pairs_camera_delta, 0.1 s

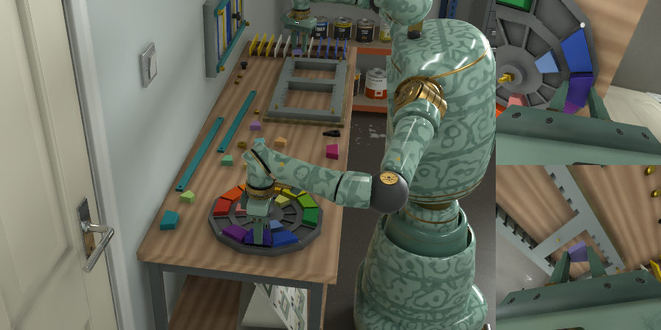R 193 -440 2261, 1 84 54, -84 -29 47, 32. L 29 169 1486, 0 85 53, -18 52 -84, 36. Base. Camera 973, -1 -85 -53

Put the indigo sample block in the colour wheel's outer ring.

R: position x=+0 y=+0 z=+0 grip=-13 | L: position x=+0 y=+8 z=+5 rotation rx=+0.0 ry=+0.0 rz=+0.0 grip=-12 | base forward=+0 left=+0 turn_left=+0.0
